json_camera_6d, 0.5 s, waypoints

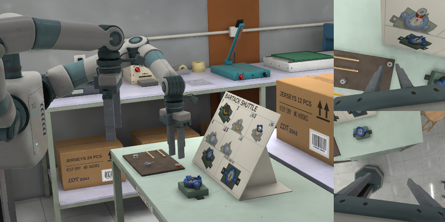R -148 54 1537, 5 97 24, -3 24 -97, 128. L 37 159 2039, 5 97 23, 62 16 -77, 43. Base. Camera 694, -5 -97 -23
{"right": {"position": [-0.148, 0.054, 1.537], "rotation": [0.998, -0.038, -0.042, -0.032, 0.239, -0.971], "gripper": 0.128}, "left": {"position": [0.037, 0.159, 2.039], "rotation": [0.786, -0.182, 0.591, 0.616, 0.155, -0.772], "gripper": 0.043}, "base": [0.000, 0.000, 0.000]}

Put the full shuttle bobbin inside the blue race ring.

{"right": {"position": [-0.147, 0.054, 1.536], "rotation": [0.998, -0.039, -0.042, -0.032, 0.238, -0.971], "gripper": 0.128}, "left": {"position": [0.037, 0.163, 2.042], "rotation": [0.776, -0.188, 0.602, 0.629, 0.155, -0.762], "gripper": 0.034}, "base": [0.000, 0.000, 0.000]}
